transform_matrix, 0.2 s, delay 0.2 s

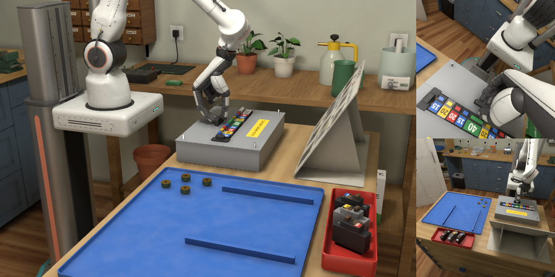R 465 4 101, 32 -2 -95, -95 1 -32, 15, tips 21 49 176, 33 85 177, 8 85 176, -15 61 80, -31 60 72. Base. Camera 950 -1407 599, -32 87 -36, 94 34 -2
matrix: -0.017 -0.949 0.316 0.465 -1.000 0.010 -0.025 0.004 0.020 -0.316 -0.948 0.101; gripper: 0.015; thumb: 0.021 0.049 0.176; index: 0.033 0.085 0.177; middle: 0.008 0.085 0.176; ring: -0.015 0.061 0.080; little: -0.031 0.060 0.072
base: 0.000 0.000 0.000

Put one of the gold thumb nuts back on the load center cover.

matrix: -0.026 -0.948 0.319 0.465 -0.999 0.018 -0.027 0.005 0.020 -0.319 -0.948 0.125; gripper: 0.020; thumb: 0.021 0.045 0.176; index: 0.033 0.086 0.177; middle: 0.008 0.087 0.177; ring: -0.015 0.061 0.084; little: -0.030 0.057 0.075
